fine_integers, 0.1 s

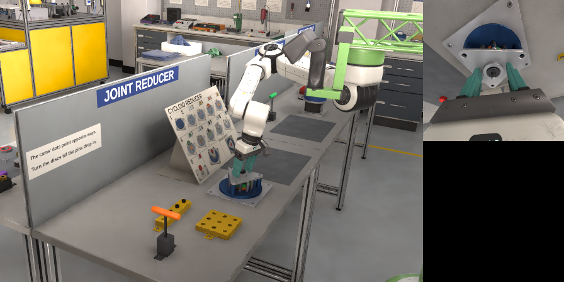R 659 79 930, 19 -10 -98, 46 89 0, 54. Base. Camera 364 1418 1570, 27 -89 -36, -95 -31 4
65873,7885,93045,6925,28523,-747,5431,0,0,0

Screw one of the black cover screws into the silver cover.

65880,7883,93477,6932,28520,-743,5431,6,0,2
